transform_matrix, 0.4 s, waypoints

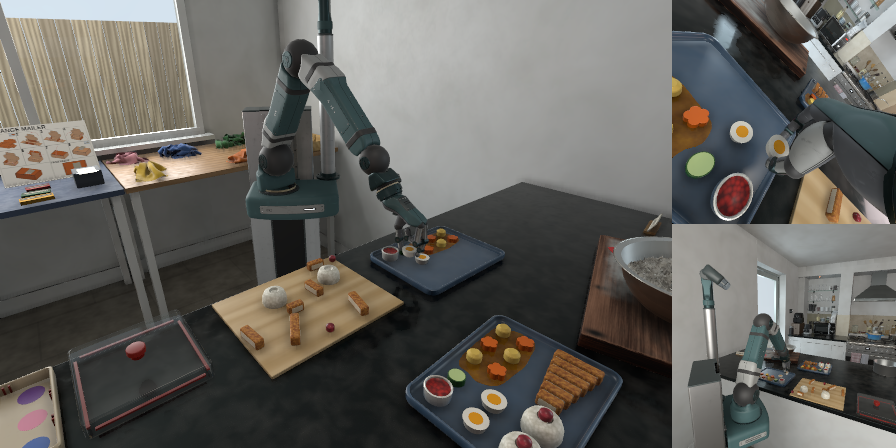R 469 359 70, 1 -2 -100, 75 66 0, 19, tips 15 23 124, 15 71 125, 7 44 68. Base. Camera 1297 139 523, -91 4 -42, 5 100 -1
matrix: -0.660 0.751 0.013 0.469 0.751 0.661 -0.016 0.359 -0.021 0.000 -1.000 0.070; gripper: 0.019; thumb: 0.015 0.023 0.124; index: 0.015 0.071 0.125; middle: 0.007 0.044 0.068
base: 0.000 0.000 0.000

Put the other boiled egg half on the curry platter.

matrix: -0.660 0.751 0.014 0.469 0.751 0.660 -0.017 0.360 -0.022 0.000 -1.000 0.051; gripper: 0.004; thumb: 0.015 0.026 0.124; index: 0.016 0.069 0.124; middle: 0.007 0.044 0.069
base: 0.000 0.000 0.001
